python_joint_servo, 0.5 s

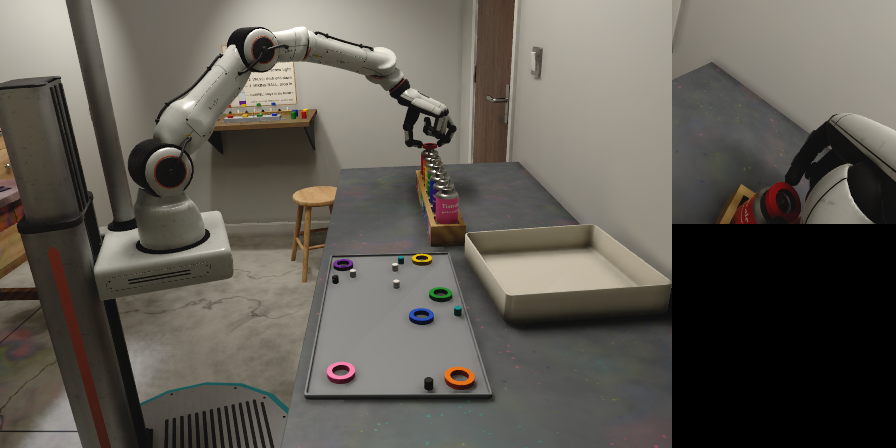R joints -22 43 63 -49 56 44, 829 226 132, 4 -1 -100, 94 -34 4, 24, tips 24 36 154, 24 99 156, 9 64 90, -14 61 79, -31 59 72. Torso joints 481. Base. Camera 142 -1244 517, 23 90 -36, 96 -27 -6
arm.servo_j([-0.384, 0.747, 1.102, -0.859, 0.979, 0.775])
arm.gripper.move(0.024)
arm.move_thumb(0.024, 0.036, 0.154)
arm.move_index(0.024, 0.099, 0.156)
arm.move_middle(0.009, 0.064, 0.090)
arm.move_ring(-0.014, 0.061, 0.079)
arm.move_little(-0.031, 0.059, 0.072)
torso.move(0.481)
base.move(0.000, 0.000, 0.000)

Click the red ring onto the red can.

arm.servo_j([-0.386, 0.756, 1.106, -0.863, 0.967, 0.790])
arm.gripper.move(0.006)
arm.move_thumb(0.024, 0.041, 0.153)
arm.move_index(0.025, 0.094, 0.155)
arm.move_middle(0.009, 0.062, 0.096)
arm.move_ring(-0.014, 0.058, 0.085)
arm.move_little(-0.029, 0.057, 0.077)
